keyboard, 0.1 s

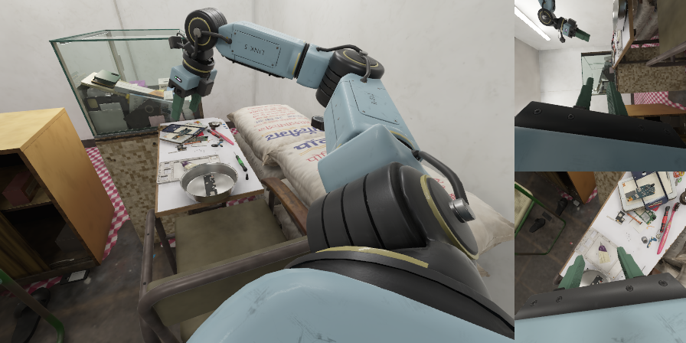R -191 201 576, -43 88 20, 42 0 91, 59. L -348 269 151, 19 0 98, -28 96 5, 25. Camera 1105, 0 57 82, 100 0 0

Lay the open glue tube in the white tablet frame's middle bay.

R> d17 f1 w6
